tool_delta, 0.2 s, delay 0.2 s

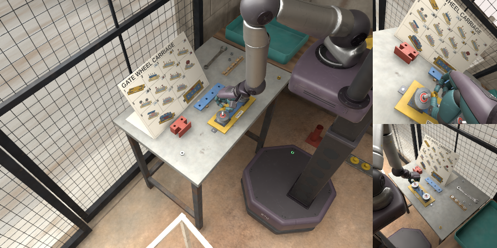R 112 992 796, 0 100 0, -78 0 63, 5, tips 18 32 106, 18 60 108, 7 45 63, -10 43 56, -22 42 51. Base. Camera 1883, -5 81 59, 100 6 0

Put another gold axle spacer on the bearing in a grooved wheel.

R507502500500500503495t500504497i501494497m500500500r500500500l501499500 B500500500
